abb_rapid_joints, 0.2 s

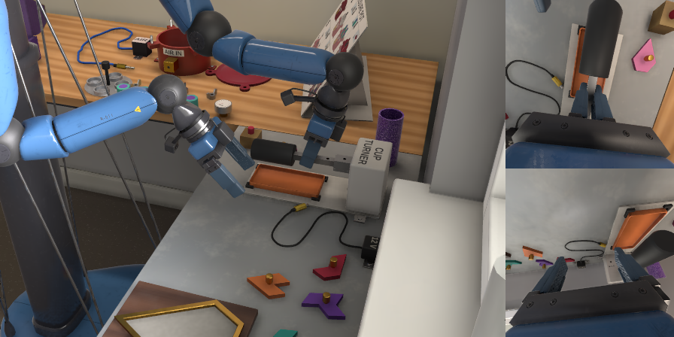R joints -33 -12 118 -18 -70 27, 453 -51 99, 64 7 -77, -11 99 0, 88. L joints -14 35 60 4 -110 15, 562 78 81, -27 0 -96, 0 100 0, 13. Torso joints 736. Base. Camera 788 -1021 820, -25 79 -57, 95 30 0
T_ROB_R: MoveAbsJ [-32.9,-12.3,118.4,-17.7,-70.2,27.1], vmax, fine, tool0;
T_ROB_R: g_MoveTo 88.2;
T_ROB_L: MoveAbsJ [-14.3,35.3,59.8,4.1,-110.3,15.1], vmax, fine, tool0;
T_ROB_L: g_MoveTo 13.0;
Set_torso [736.1];
Set_base [0.0,0.0,0.0];

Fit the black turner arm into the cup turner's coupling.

T_ROB_L: MoveAbsJ [-14.1,36.8,57.2,4.1,-109.3,15.0], vmax, fine, tool0;
T_ROB_L: g_MoveTo 0.1;
Set_base [0.2,0.1,0.0];
